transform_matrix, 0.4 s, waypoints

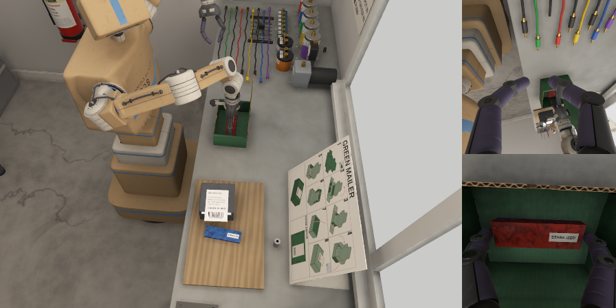R 451 -87 26, 0 0 -100, 3 100 0, 126, tips 0 -73 146, 0 72 146. L 344 247 183, 20 -42 -88, 98 3 21, 25, tips 0 21 146, 0 -21 146. Base. Camera 502 -931 1101, -3 54 -84, 100 8 2
right matrix: -1.000 0.025 0.002 0.451 0.025 1.000 -0.001 -0.087 -0.002 -0.001 -1.000 0.026; gripper: 0.126; thumb: 0.000 -0.073 0.146; index: 0.000 0.072 0.146
left matrix: 0.062 0.978 0.198 0.344 0.905 0.029 -0.424 0.247 -0.421 0.205 -0.884 0.183; gripper: 0.025; thumb: 0.000 0.021 0.146; index: 0.000 -0.021 0.146
base: 0.000 0.000 0.000

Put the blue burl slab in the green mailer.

right matrix: -1.000 0.026 0.003 0.451 0.026 1.000 0.002 -0.088 -0.003 0.002 -1.000 0.038; thumb: 0.000 -0.076 0.145; index: 0.000 0.075 0.146
left matrix: 0.064 0.978 0.201 0.344 0.905 0.028 -0.425 0.247 -0.421 0.209 -0.883 0.183; gripper: 0.027; thumb: 0.000 0.022 0.146; index: 0.000 -0.021 0.147
